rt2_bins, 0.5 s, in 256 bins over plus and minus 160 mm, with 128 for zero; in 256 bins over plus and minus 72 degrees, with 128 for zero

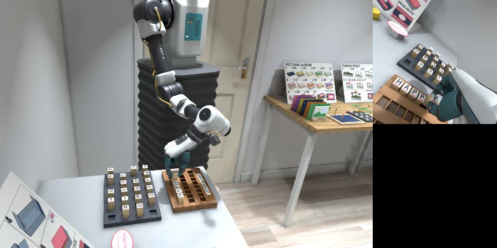R 414 -289 54, -2 -4 -100, -34 -94 5, 5, tips 15 32 124, 16 60 126, 7 45 62, -10 42 56, -22 41 51. Base. Camera 1031 -716 578, -73 55 -41, 57 82 7

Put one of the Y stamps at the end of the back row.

0 128 129 125 128 128 127 255 129 128 128 128 128 128 128 128 128 128 129 127 128 129 128 128 128 128
